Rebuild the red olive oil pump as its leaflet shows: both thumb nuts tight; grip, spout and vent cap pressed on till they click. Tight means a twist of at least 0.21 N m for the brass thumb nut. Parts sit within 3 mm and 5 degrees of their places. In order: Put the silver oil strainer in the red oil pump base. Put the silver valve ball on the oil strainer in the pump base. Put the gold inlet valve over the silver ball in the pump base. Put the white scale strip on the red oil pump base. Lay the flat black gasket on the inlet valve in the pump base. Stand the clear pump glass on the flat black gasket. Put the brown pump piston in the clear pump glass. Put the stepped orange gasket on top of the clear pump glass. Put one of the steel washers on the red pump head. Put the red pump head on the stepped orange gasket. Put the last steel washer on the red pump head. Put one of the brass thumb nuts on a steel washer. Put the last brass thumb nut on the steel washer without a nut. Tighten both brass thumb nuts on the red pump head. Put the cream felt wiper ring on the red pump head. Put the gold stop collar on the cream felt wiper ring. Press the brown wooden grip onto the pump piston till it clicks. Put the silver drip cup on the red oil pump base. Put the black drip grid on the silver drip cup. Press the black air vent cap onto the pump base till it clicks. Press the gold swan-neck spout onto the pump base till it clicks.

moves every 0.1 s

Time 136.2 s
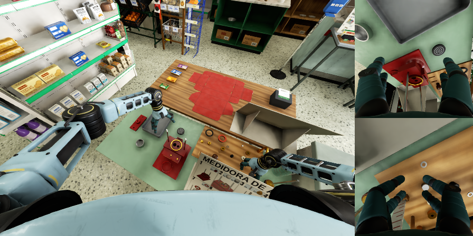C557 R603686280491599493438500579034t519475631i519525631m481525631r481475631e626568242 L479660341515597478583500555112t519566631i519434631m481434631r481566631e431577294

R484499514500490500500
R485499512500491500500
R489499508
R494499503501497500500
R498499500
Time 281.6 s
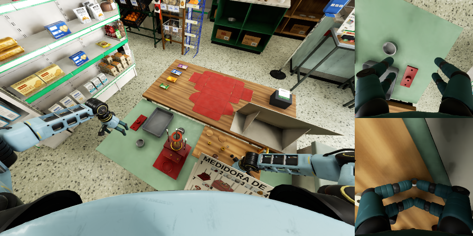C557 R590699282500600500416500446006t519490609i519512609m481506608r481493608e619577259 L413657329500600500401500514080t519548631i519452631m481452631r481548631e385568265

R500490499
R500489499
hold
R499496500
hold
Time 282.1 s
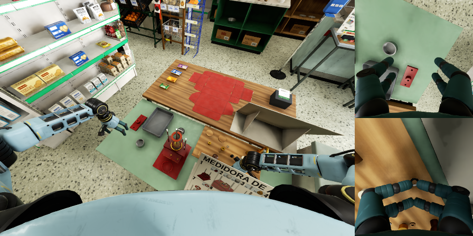C557 R590695282500600500416500446006t519490609i519512609m481506608r481493608e621574258 L413656329500600500401500514080t519548631i519452631m481452631r481548631e385568265

hold
hold
R496488502500499500500
R491474506500497500500e506485499
R485458511500495500500e508479498
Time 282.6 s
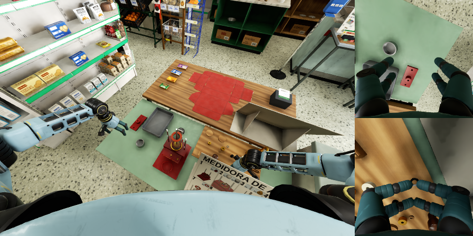C557 R588690283500600500417500445006t519490609i519512610m481506608r481493608e622572257 L413657329500600500401500514080t519548631i519452631m481452631r481548631e385568265

R480449514500494500500
R477443515500493500500
R476441515500492500500
R476440516500492500500
R476440516500492500500
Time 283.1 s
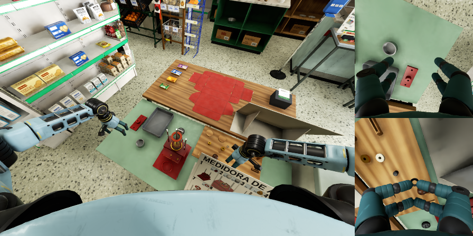C557 R579667290500600501422500437005t519491609i519512609m481506608r481493608e626562254 L413657329500600500401500514080t519548631i519452631m481452631r481548631e385568265

R477440516499492500500
R477440515499492500500m500498499
R477439515499492500500i500495497
R476439516500492500500
R476439516500492500500
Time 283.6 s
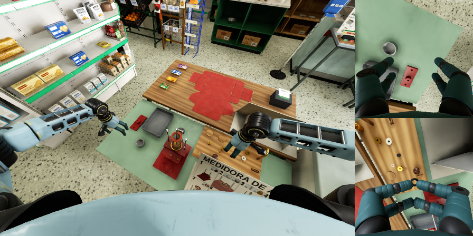C557 R568637298500600501431501427004t519491609i519512609m481506608r481493608e626557254 L413657329500600500401500514080t519548631i519452631m481452631r481548631e385568265

R476440516500492500500e495490520
R477440516499492500500e493489524
R477440516499492500500e491487527
R477441515499493500500
R478444514500493500500
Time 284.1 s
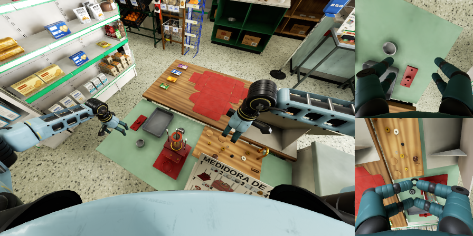C557 R557610305500600500440501420004t519491609i519511609m481506608r481493608e623552264 L413657329500600500401500514080t519548631i519452631m481452631r481548631e385568265

R482453512500494500500
R486464509500495501500
R492479504
R497490501
hold
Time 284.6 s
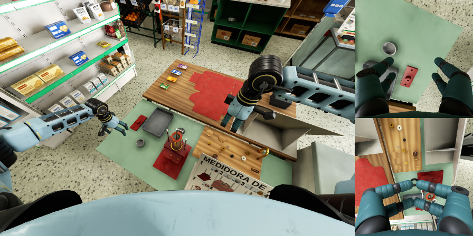C557 R553598308500600500445500417004t519491609i519511609m481506608r481493608e620549271 L413657329500600500401500514080t519548631i519452631m481452631r481548631e386568265

hold
R500500499
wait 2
R500500499
R500500499
hold
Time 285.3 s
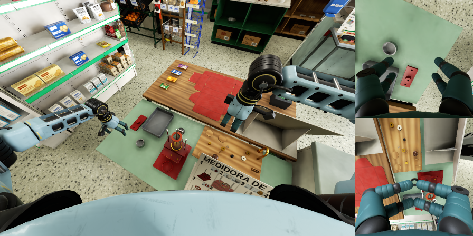C557 R553598308500600500445500417005t519491609i519512610m481506608r481493608e620549271 L413657329500600500401500514080t519548631i519452631m481452631r481548631e386568265

R500500499
hold
hold
B501503496
B504511483
B509522466
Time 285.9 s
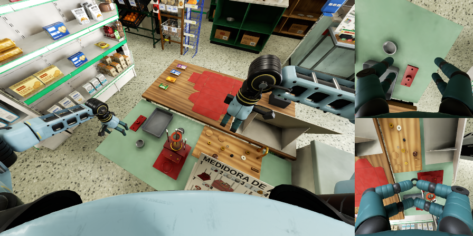C557 R552599309499600500445500417005t519491609i519512610m481506608r481493608e619549272 L412656329500600500401500514080t519548631i519452631m481452631r481548631e384568266

B514532451
B517539441
B519542435
B519541435
B517538441
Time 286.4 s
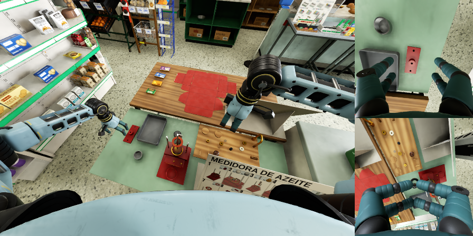C557 R553598309500600500445500417005t519491609i519512610m481506608r481493608e621549271 L413657329501600500401501514080t519548631i519452631m481452631r481548631e387568265

R504500498500500500500 B513531452
Rt500502499i500494496 B509521467
B504509485
hold
hold
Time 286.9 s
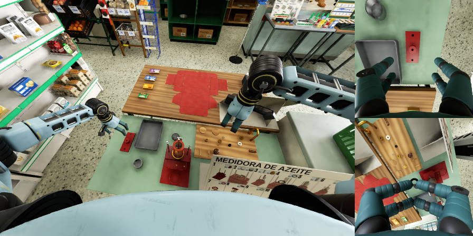C557 R553598308500600500445500417005t519490610i519511609m481506608r481493608e621549270 L413657328500600500401500515080t519548631i519452631m481452631r481548631e386568264

R502501498 L502500498 B500500500
R499507500e498508503 L499508500e501508502
R497516501e499517501 L498517501e501517502
R498525500e500525501 L499525500e501525501
R500530499e500527500 L500529499e502528501
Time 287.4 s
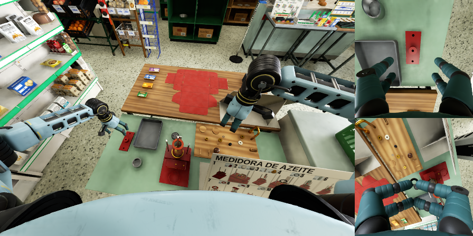C557 R553599309500600500445500417005t519490610i519511609m481506608r481493608e620549271 L413657329500600500401500514080t519548631i519452631m481452631r481548631e386568265

R502528498e500526500 L501528498e502527501
R502525498e500524500 L501525498e501525501
R501523498e500524500 L500523499e500524501
R500519499e499524501 L500518499e499524500
R499511499 L500511499
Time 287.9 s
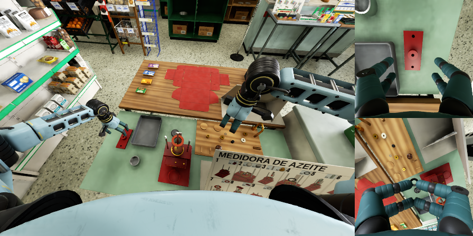C557 R553600308500600500445500417005t519490610i519511609m481506608r481493608e620549271 L413658329500600500401500514080t519548631i519452631m481452631r481548631e386569265

L500503499
hold
hold
hold
R501500499
L500501499t500504500i500495500m500495500r500505500
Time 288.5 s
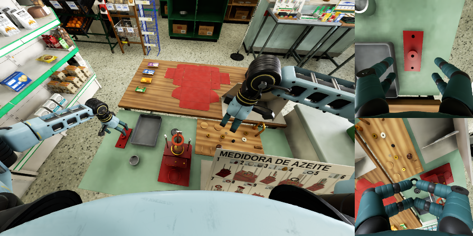C557 R552599308500600500445500417005t519490610i519511609m481506608r481493608e620549271 L413657329500600500401500514080t519548631i519452631m481452631r481548631e385569265

L498510498t500507500i500493500m500493500r500507500
L496521497500501500500
L495530497500502500500i500496500m500496500r500504500
L495534497
L497531497
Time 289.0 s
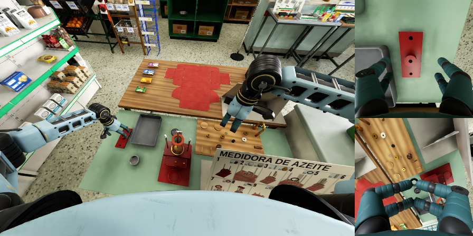C557 R553599308500600500445500417005t519490610i519511609m481506608r481493608e620549271 L411666328500600499401501516094t519555631i519446631m481446631r481554631e388572266

L498528498
L499523498
L500519499
L500514499
L500511499
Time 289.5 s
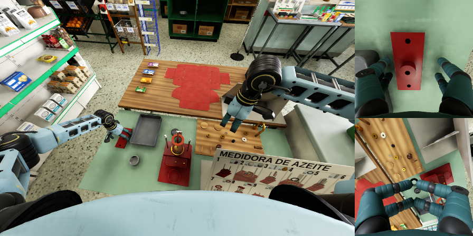C557 R553599308500600500445500417005t519490610i519511609m481506608r481493608e620549271 L411677328500600499401500516094t519555631i519445631m481445631r481555631e392577268

L500506499
hold
hold
hold
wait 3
L500501499t500489500i500510500m500510500r500489500
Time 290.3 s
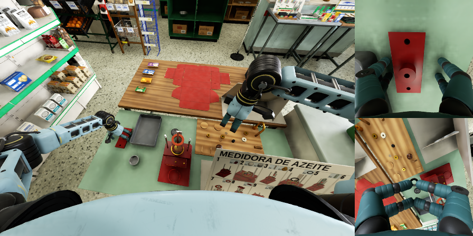C557 R553599308500600500445500417005t519490610i519511609m481506608r481493608e620549271 L410678328500600500401500516094t519555631i519445631m481445631r481555631e392578269

Lt500488500i500512500m500512500r500488500
Lt500488500i500512500m500512500r500488500
Lt500488500i500505500m500505500r500488500
L500502499t500487500i500498500m500498500r500488500
Lt500489500r500488500
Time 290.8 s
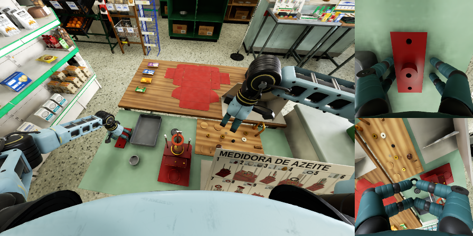C557 R553599309500600500445500417005t519490610i519511609m481506608r481493608e619549272 L410678328500600500401500516069t519538631i519453631m481453631r481540631e392578269

Lt500497500i500508500m500508500r500494500
Lt500488498i500526498m500526498r500481497
Lt500480495i500540493m500540493r500468492
Lt500479495i500539491m500539491r500467491
Li500533492m500533492r500471492
Lt500483496i500531493m500531493r500473493
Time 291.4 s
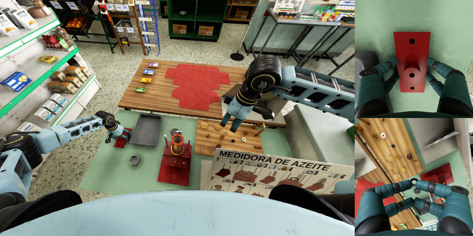C557 R552599309500600500445500417005t519490610i519511609m481506608r481493608e619549272 L411678328501600500401501516054t519532630i519462631m481462631r481532630e392578269

Lt500485497i500529494m500529494r500475494
Lt500486497i500528494m500527494r500477494
Li500527495m500526495r500478495
Li500526495
Lt500487497r500479495
Lm500525495
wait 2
L499495499
L499487499
L499480499
L501475499500501500500
L508468500500505500500
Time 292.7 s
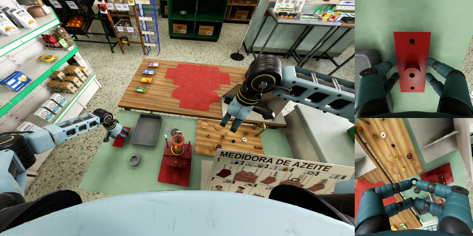C557 R553599308500600500445500417005t519490610i519511609m481506608r481493608e620549271 L411674328500600500401500516055t519532630i519462631m481462631r481532630e390575267

L515462501500510500500t500486497m500526495r500477494
L525456502500516500500
L532452500500520500500
Rt500504497i500496497 L539450498500522500500
L544451495500523500500
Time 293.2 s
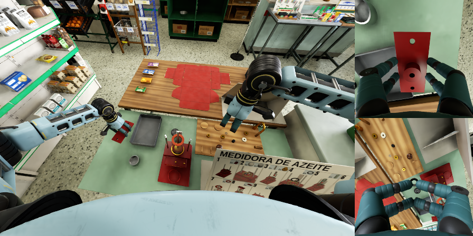C557 R553599308500600500445500417005t519490610i519511609m481506608r481493608e620549271 L421654328500600500408500539055t519532630i519462631m481462631r481532630e387569266

L547454492499523500500e504488513
L549456491499523500500
L550457491499523500500
L551458490500523500500
L551459490500523499500
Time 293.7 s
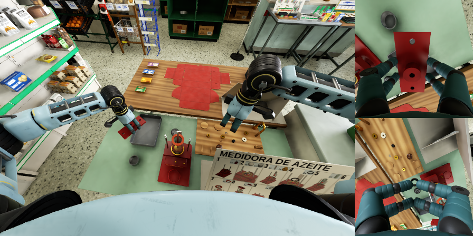C557 R553598308500600500445500417005t519491609i519512610m481506608r481493608e620549271 L443635325499600500427499569055t519532630i519462631m481462631r481532630e389564272

L552460490500523499500
L553461491499523500500
L553462491499523500500
L553462492499523500500
L553462493500523499500e535488530
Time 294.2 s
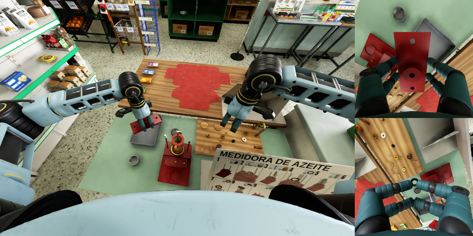C557 R553599308500600500445500417005t519491609i519512610m481506608r481493608e619549271 L466618321499600500456500590055t519532630i519462631m481462631r481532630e399562284

L554463493500523499500e537485529
L554465493500523499500
L555467493500523500500
L556470492500522500500
L556474490500522500500
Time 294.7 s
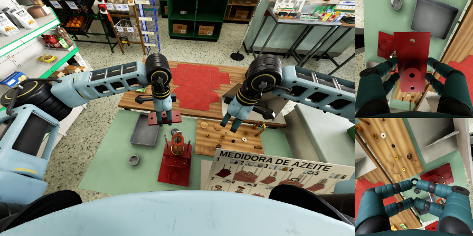C557 R553599308500600500445500417005t519491609i519512610m481506608r481493608e619549271 L490603319499600500490500600054t519532630i519462631m481462631r481532630e418555296

Rt500502499i500494497 L554480489500520499500
L545487488500517499500
L533493489500513499500
L518497492
L506498496501503499500
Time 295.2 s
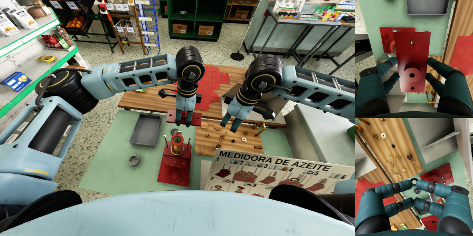C557 R552599308500600500445500417005t519490610i519511610m481506608r481493608e619549271 L509597315499600499515501599054t519532630i519462631m481462631r481532630e434552301

hold
hold
hold
hold
hold
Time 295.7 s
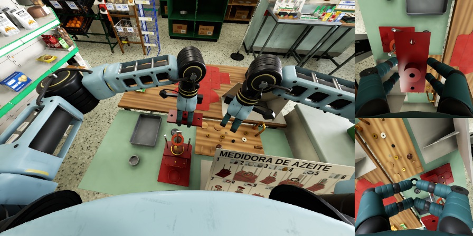C557 R552599308500600500445500417005t519490610i519511610m481506608r481493608e619549271 L509597315500600500515500599054t519532630i519462631m481462631r481532630e435552301

hold
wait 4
L498499499
hold
hold
hold
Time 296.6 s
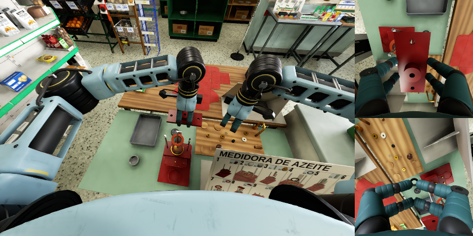C557 R552599308500600500445500417005t519490610i519511610m481506608r481493608e619549271 L509598315500600500515500599054t519532630i519462631m481462631r481532630e435553301

L493499489
L487499479
L482500470499501499500
L480501467
L483505473
